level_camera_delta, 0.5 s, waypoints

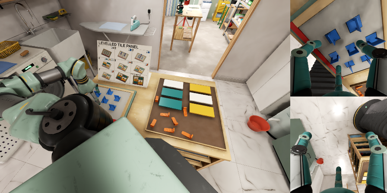R 555 374 -230, 0 100 0, -65 0 76, 142, tips 0 -82 147, 71 41 147, -71 41 147. L -328 558 456, 2 100 2, 22 -2 97, 100, tips 0 59 147, 50 -29 147, -50 -29 147. Base. Head 50 50. Camera 642, 0 76 64, 100 0 0

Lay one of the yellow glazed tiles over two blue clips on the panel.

R500500500 L705499483500501501509t500503500i504497500m496497499 B500500500 E499500
